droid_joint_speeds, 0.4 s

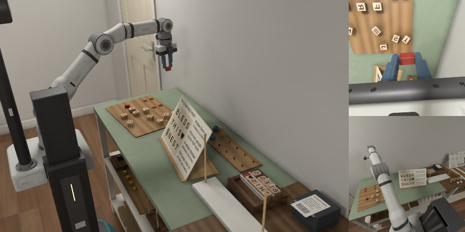R joints 79 45 48 0 86 -87, 187 -671 304, 0 -1 -100, 14 -99 1, 29. Torso joints 546. Base. Camera -1548 121 978, 80 -38 -46, -45 -89 -5

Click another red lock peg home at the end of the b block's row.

[0.00, 0.00, 0.00, 0.00, 0.00, 0.00, 1.00, 0.000, -0.066, 0.000, 0.000]
